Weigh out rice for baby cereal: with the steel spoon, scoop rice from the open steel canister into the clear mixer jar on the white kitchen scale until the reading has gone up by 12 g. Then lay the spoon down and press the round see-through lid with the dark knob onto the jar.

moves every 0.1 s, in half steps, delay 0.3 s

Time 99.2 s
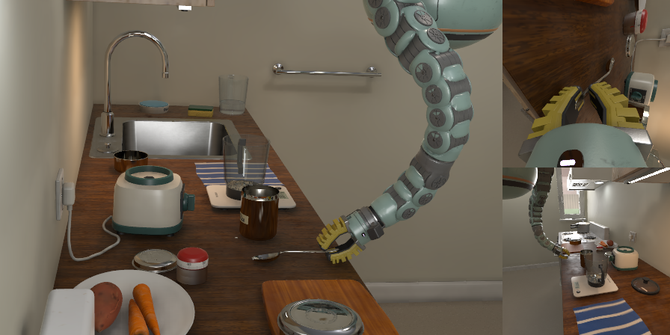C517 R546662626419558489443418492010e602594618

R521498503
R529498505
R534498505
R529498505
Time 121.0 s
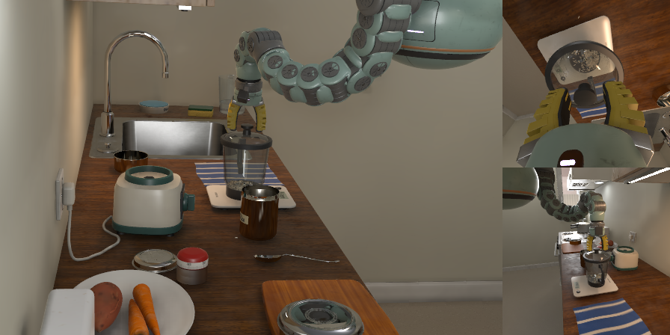C517 R501617717500599511400500499047e518576676

hold
R501504503
R503506504
R503506504
R502502501
hold
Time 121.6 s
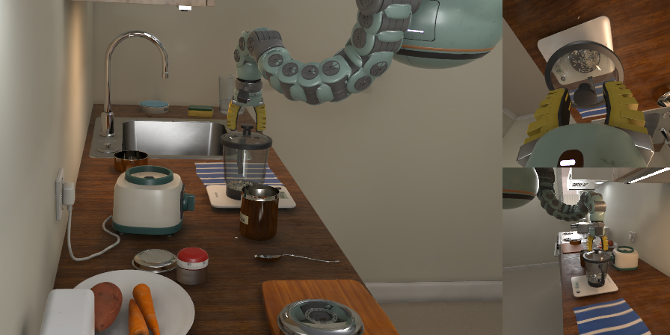C517 R501618717500599511400500499047e518576676

hold
R500500500498500499460
R500500500498500499460
R500500500500500500460
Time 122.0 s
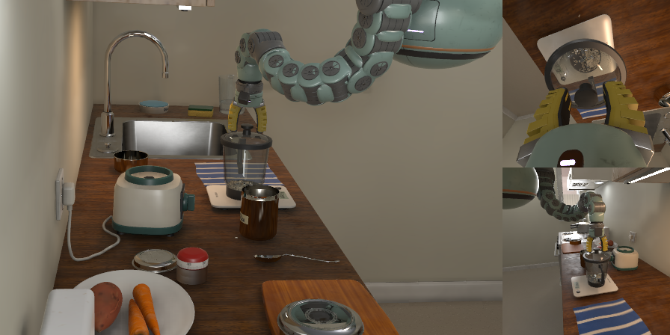C517 R501618718500599511400500499047e518576676

hold
hold
R500500500500500500460
R500500500500500500466
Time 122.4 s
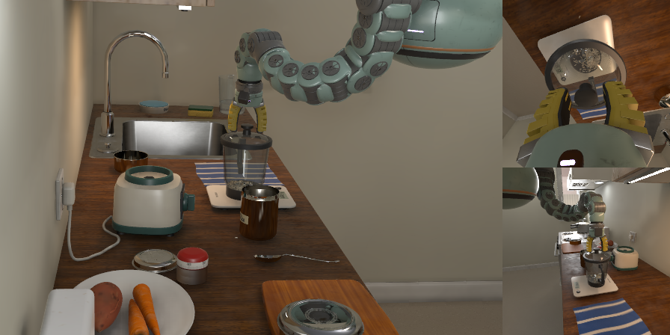C517 R501618718500599510400500499047e518576677

hold
hold
hold
hold
